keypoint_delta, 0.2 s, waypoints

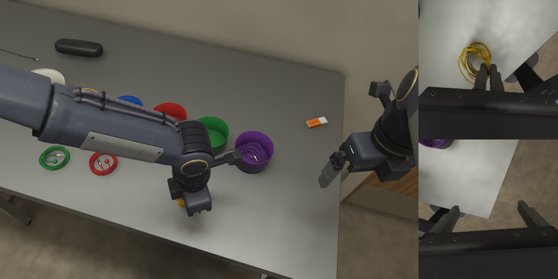R 287 477 242, 0 100 0, 99 0 11, 109. L -13 620 246, 1 100 -2, 30 -2 -95, 6. Camera 679, 3 83 56, 100 -4 0

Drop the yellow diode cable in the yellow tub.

R500500500500500500500500500 L484456514497500505500500497
